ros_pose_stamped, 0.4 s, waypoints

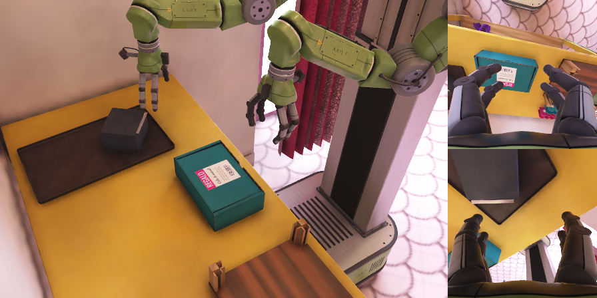R 548 -315 148, 0 0 -100, -61 -79 0, 126, tips 18 -75 147, 18 74 147, -18 74 146, -18 -74 147. L 395 60 216, 14 3 -99, -17 99 0, 70, tips 18 43 147, 18 -43 146, -18 -43 147, -18 43 147. Base. Camera 901 703 922, -36 -62 -69, -86 50 0
right_pose: {position: {x: 0.5479, y: -0.3153, z: 0.1480}, orientation: {x: 0.946, y: -0.325, z: 0.000, w: 0.000}}
right_gripper: {position: 0.1261}
right_thumb: {thumb_x: 0.0180, thumb_y: -0.0746, thumb_z: 0.1466}
right_index: {index_x: 0.0184, index_y: 0.0742, index_z: 0.1469}
right_middle: {middle_x: -0.0184, middle_y: 0.0743, middle_z: 0.1463}
right_ring: {ring_x: -0.0184, ring_y: -0.0741, ring_z: 0.1468}
left_pose: {position: {x: 0.3946, y: 0.0603, z: 0.2161}, orientation: {x: -0.083, y: 0.994, z: 0.007, w: 0.070}}
left_gripper: {position: 0.0695}
left_thumb: {thumb_x: 0.0181, thumb_y: 0.0426, thumb_z: 0.1467}
left_index: {index_x: 0.0184, index_y: -0.0429, index_z: 0.1464}
left_middle: {middle_x: -0.0184, middle_y: -0.0425, middle_z: 0.1469}
left_ring: {ring_x: -0.0184, ring_y: 0.0426, ring_z: 0.1468}
base: {forward: 0.0000, left: 0.0000, turn_left: 0.000}

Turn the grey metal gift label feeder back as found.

right_pose: {position: {x: 0.5449, y: -0.3154, z: 0.1497}, orientation: {x: 0.946, y: -0.325, z: 0.001, w: -0.001}}
right_index: {index_x: 0.0184, index_y: 0.0742, index_z: 0.1470}
right_middle: {middle_x: -0.0184, middle_y: 0.0742, middle_z: 0.1463}
left_pose: {position: {x: 0.3916, y: 0.0603, z: 0.2173}, orientation: {x: -0.083, y: 0.994, z: 0.007, w: 0.071}}
left_gripper: {position: 0.0700}
left_thumb: {thumb_x: 0.0180, thumb_y: 0.0431, thumb_z: 0.1467}
left_index: {index_x: 0.0184, index_y: -0.0437, index_z: 0.1461}
left_middle: {middle_x: -0.0184, middle_y: -0.0429, middle_z: 0.1469}
left_ring: {ring_x: -0.0184, ring_y: 0.0429, ring_z: 0.1468}
base: {forward: 0.0389, left: 0.0000, turn_left: 0.000}
